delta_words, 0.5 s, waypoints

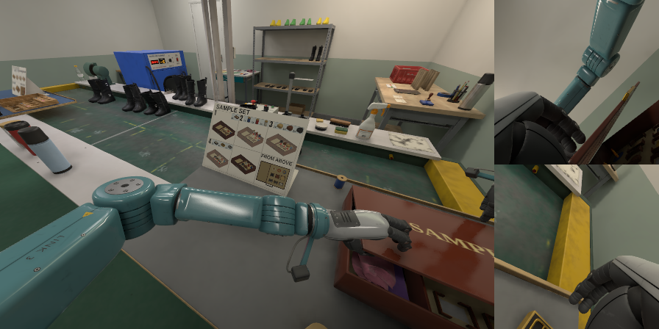R 704 405 301, 6 98 -17, 82 5 57, 48, tips 15 15 124, 21 79 126, 4 78 125. L 269 325 159, 73 68 -6, -68 73 6, 36, tips 16 -21 124, 21 -73 125, 4 -73 125. Base. Head 0 37. Camera 492, 0 60 80, 100 0 0

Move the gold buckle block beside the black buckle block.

R down 13 near 1t500499500i500500500m500500500 L up 1 tipaway 0 close 1t500499499i500500500m499500500 B500500500 E500500
